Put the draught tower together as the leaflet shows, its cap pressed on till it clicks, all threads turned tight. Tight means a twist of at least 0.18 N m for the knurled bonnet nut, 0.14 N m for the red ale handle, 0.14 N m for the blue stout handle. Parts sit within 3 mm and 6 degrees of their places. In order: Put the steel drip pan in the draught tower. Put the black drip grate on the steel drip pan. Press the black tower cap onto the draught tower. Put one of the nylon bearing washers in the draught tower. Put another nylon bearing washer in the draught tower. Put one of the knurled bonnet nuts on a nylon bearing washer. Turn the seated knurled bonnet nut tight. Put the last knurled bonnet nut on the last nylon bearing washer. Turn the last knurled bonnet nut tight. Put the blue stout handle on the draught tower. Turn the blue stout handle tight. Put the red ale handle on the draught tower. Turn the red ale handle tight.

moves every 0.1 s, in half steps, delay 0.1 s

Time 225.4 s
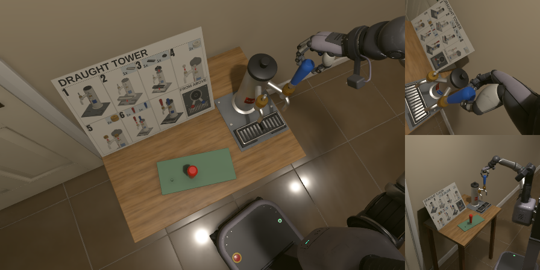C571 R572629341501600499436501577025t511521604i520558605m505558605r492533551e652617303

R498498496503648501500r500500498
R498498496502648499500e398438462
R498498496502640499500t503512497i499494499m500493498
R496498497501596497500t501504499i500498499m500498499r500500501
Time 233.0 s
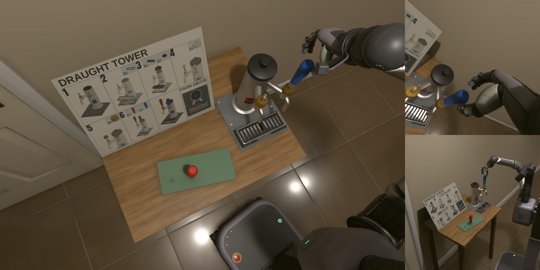C571 R571623340499600500485500599044t513511604i520568605m506568606r492534555e643606296

R422524465502476499500e464498508
R406540448502468499500e461500512
R401552435500462500500e461502512
R404564427500460500500e463504511
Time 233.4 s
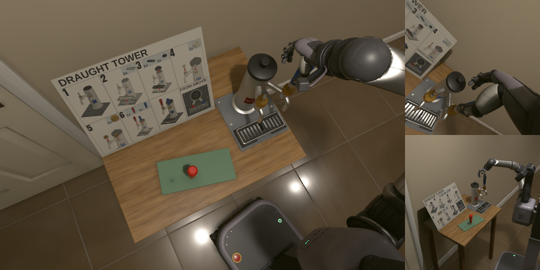C571 R559628335500600500472500596044t513511604i520568605m506568606r492534555e638606297

R405570421500460500500e462504509
R409574420500460500500e457506509
R410574417498460501500e453506509
R412576418498462501500e448508510
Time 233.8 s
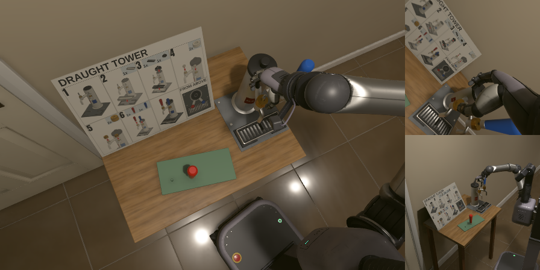C571 R543640322500600501451500587044t513511604i520568605m506568606r492534555e631606299

R412576418498462501500e443508508
R412578418500460500500e436510507
R413578419500460500500e432514505
R413578419500460500500e427518503
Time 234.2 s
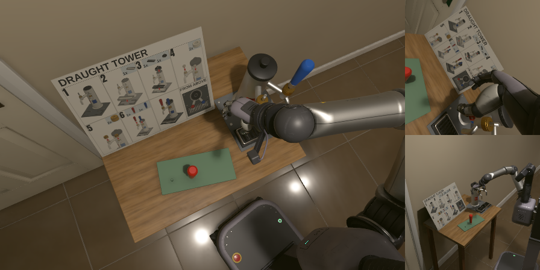C571 R529652309501600500433500574044t513511604i520568605m506568606r492534555e622607300

R413578419499460503500e423522501
R415578418499460503500e419524498
R419576421500462500500e420528495
R430568433500466500500
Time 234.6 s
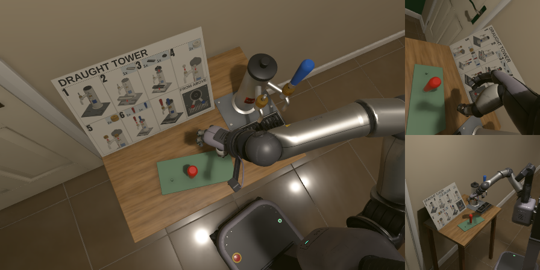C571 R515665296500600500418500557044t513511604i520568605m506568606r492534555e609611300

R444556446500470500500
R462540464499478503500
R477526478499486503500
R489512488
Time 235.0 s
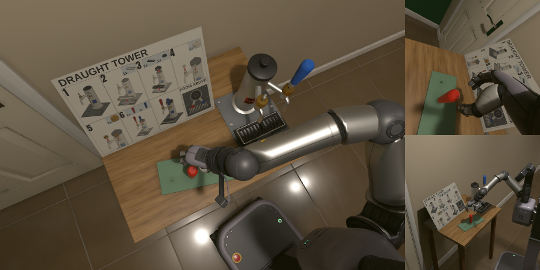C571 R505675288500600500410500543044t513511604i520568605m506568606r492534555e598615299

hold
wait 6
R500500500
R501500502
hold
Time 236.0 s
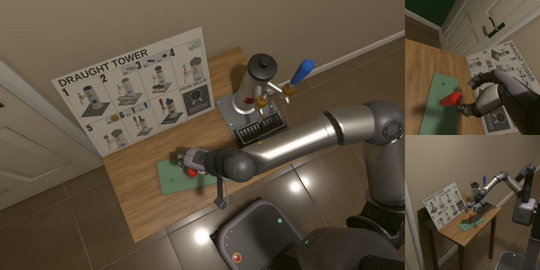C571 R505676287500600500409500541044t513511604i520568605m506568606r492534555e597616299

hold
hold
hold
R501508497
R501516497
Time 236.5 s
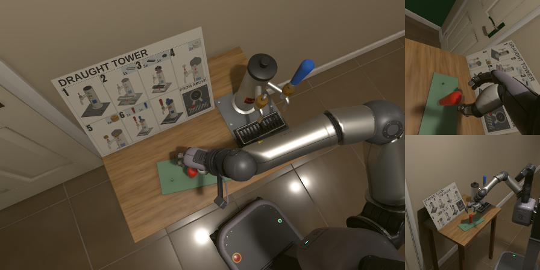C571 R505676287500600500409500541044t513511604i520568605m506568606r492534555e597616300

R501530497
R499538498
R499542498501500497500e488516507
R499540498
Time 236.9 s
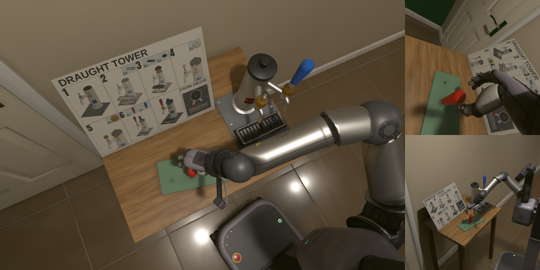C571 R505681287500600500409500541044t513511604i520568605m506568606r492534555e596617300

R499534498
R501526497t500504500i500496500m500495500
R502516499t500512500i500488500m500487500
R502508499t500512500
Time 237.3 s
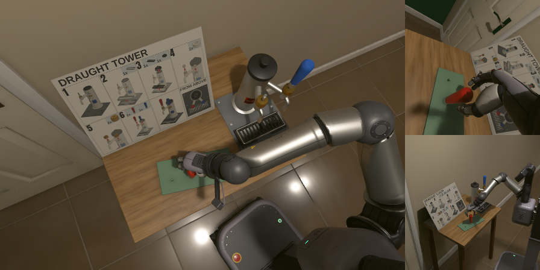C571 R505686287501600500409500541041t513513604i520566605m506566606r492534555e594619300

Rt500502500i499499500m500499499
R499502498t500505499i499498500m500498499r500500499
Rt501510498i499496499m499497498r500500497
R499500498t501511498m499494499
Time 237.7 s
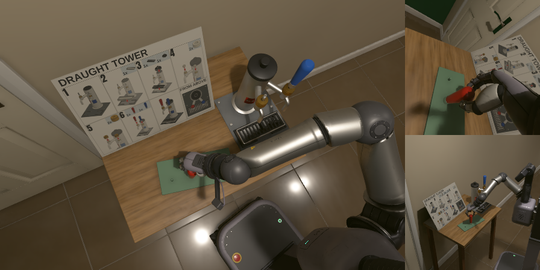C571 R505687287501600500409500541028t512519604i520560606m506559605r492534555e594619300

Rt501511497i499494498m500494498
Rr500500498
Rt501511498i499494499r500500498
Rt501511498r500500498
Rr500500498
hold
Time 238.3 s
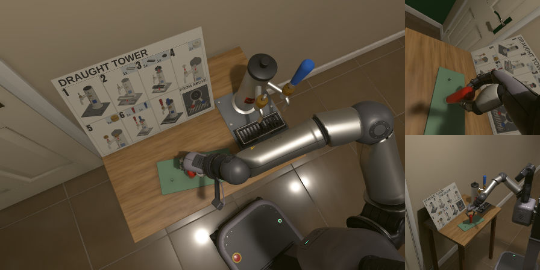C571 R505687287501600500409500541026t513520604i520559605m506558605r492534550e594619300

Rr500500498
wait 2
R500488500r500501499
R500476500
R503460501501496502500
R507450505501492502500
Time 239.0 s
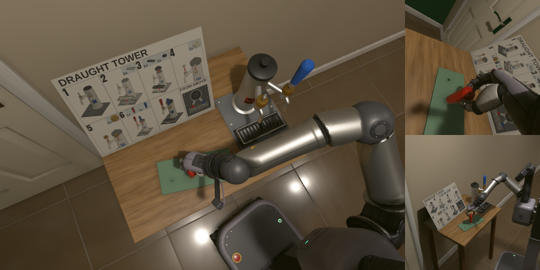C571 R505686287501600500409501541026t513520604i520559605m506558605r492535548e594619300

R521434518500480500500r500501499
R536420533500470500500e566504537
R554408550500462500500e586514549
R566404560500458500500e592522553
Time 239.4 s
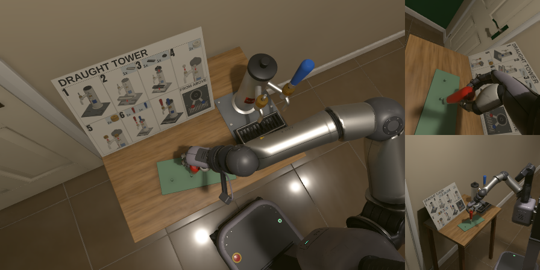C571 R507676290500600501406500533026t513520604i520559605m506558605r492536547e601617303

R575402567500456500500
R575404568500456500500
R576406570500456500500
R576406570500456500500
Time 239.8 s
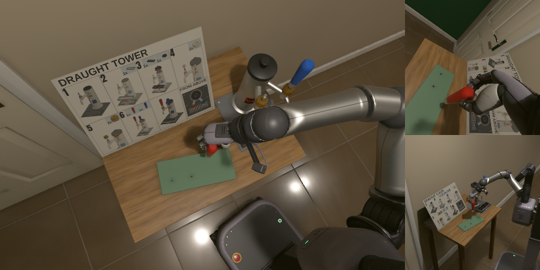C571 R519660300500600500400500510026t513520604i520559605m506558605r492536547e616621311

R576404570500456500500e543522517
R575404568499456498500e529518512
R575406568501456497500e514510506
R575408568501456497500e502500499
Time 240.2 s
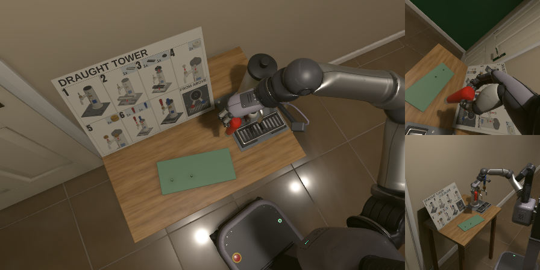C571 R531645312499600500401499485026t513520604i520559605m506558605r492536547e624624314

R573412568502458499500e491494496
R568420563500460500500
R557438551500466500500
R545454542500472500500
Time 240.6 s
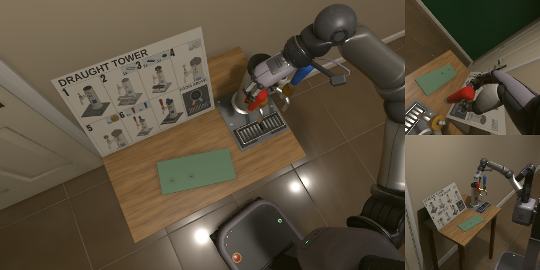C571 R544630324499600500408499462026t513520604i520559605m506558605r492536547e624624314

R531470529501480497500
R522480520501486497500
R513488511
R507492505502496499500
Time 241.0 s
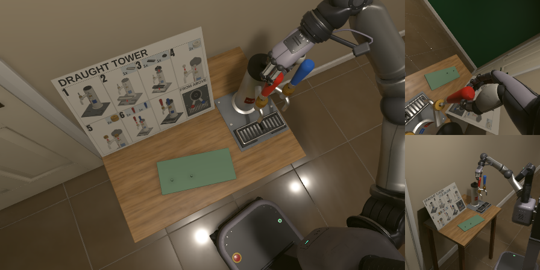C571 R550624330500600500414499449026t513520604i520559605m506558605r492536547e620622313

hold
R501496497
Rt500511498
hold
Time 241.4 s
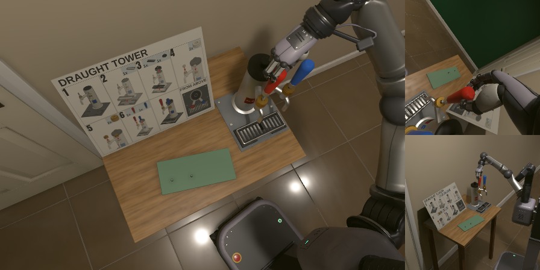C571 R551624331500600500415500448026t513520604i520559605m506558605r492536547e620622312

hold
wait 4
R497498495
hold
hold
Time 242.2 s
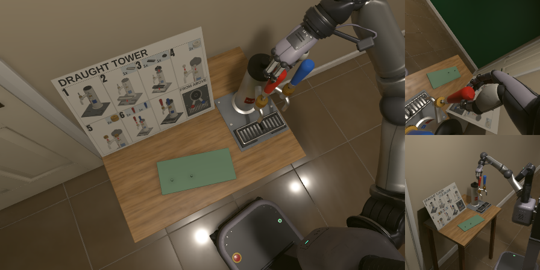C571 R551624331500600500415500448026t512520605i520559605m506558605r492536547e620622312

hold
hold
R500498496
R504500495
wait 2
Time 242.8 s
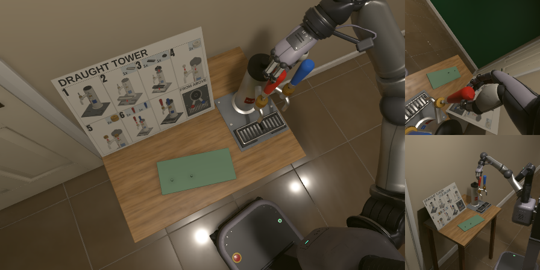C571 R551624331500600500415500448026t512520605i520559605m506558605r492536547e620622312

R501502497
R500506496
R500508496
R501510497
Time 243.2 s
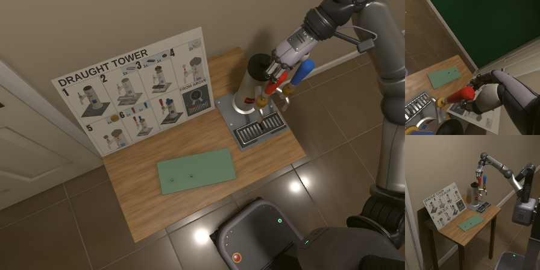C571 R552624331500600500415500448026t512520605i520559605m506558605r492536547e621622313

R499510498
R498510496
R498510496
R498510496
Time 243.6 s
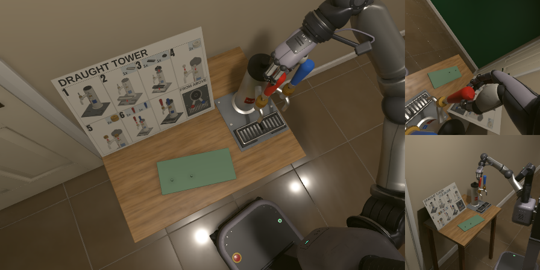C571 R552626331500600500415500448026t512520605i520559605m506558605r492536547e622623313

R499508498
hold
R498498496
R502496495
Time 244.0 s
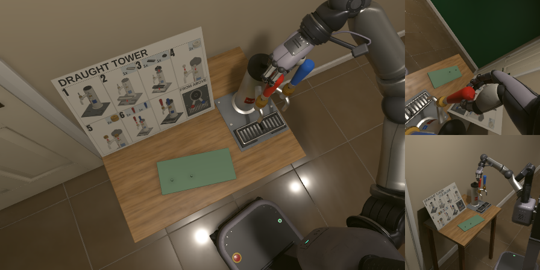C571 R552628331500600500415500448026t511520605i520559606m506558605r492536547e623624314

hold
hold
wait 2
R502498495500506500500t502511498m499494499
R502498495500544500500t503514496i500492498m499493498
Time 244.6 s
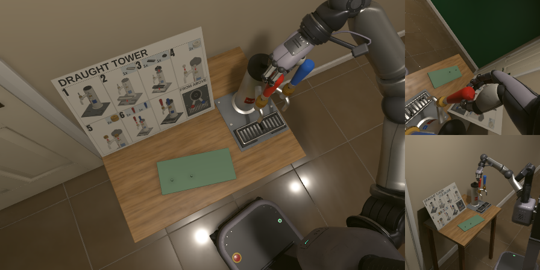C571 R552628331500600500415500448026t511520605i520559606m505558605r492536547e623624314

R503498496500590500500
R503498496500626500500e588480482
R502498495501642502500i499493498
R500498496501646502500i498492498m500492498
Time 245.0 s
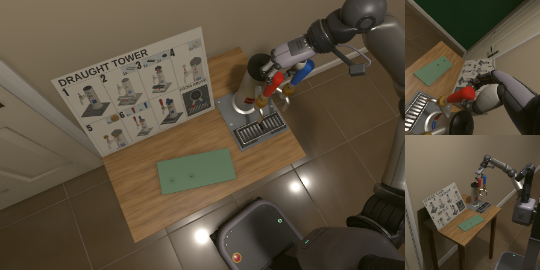C571 R552628331501600500400501494025t511521604i521559605m505559605r492536547e632622313

R500496496501646502500t504514496i498491498m500491497e525448457
R500496496501646502500t504515496
R500498496502648504500
R500498496504648503500e443434444
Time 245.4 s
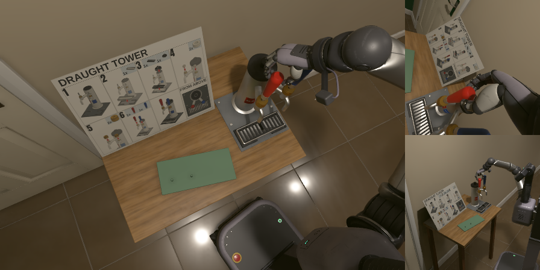C571 R552628331501600499428502569025t512521604i520559605m505558605r492536547e638614306

R499498498503648501500
R499496498502648499500
R499498498504640498500t501512497i499492498m500494498e389466451
R496498497504596500500t500504499i500498499m500498499
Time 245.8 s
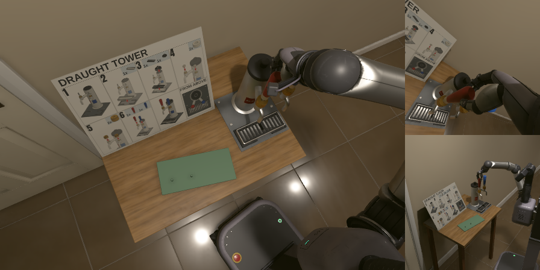C571 R552628331500600498503502600025t513521604i520559605m505558605r492536547e626604297

R495498496504538500500t499500500i500501500m500501500
R496498497502466499500t500498500i500503500m500503500
R498498496500412500500t501497500i500504500m500503500e570516528
R499498498500378500500t501496500i500505500m500504500
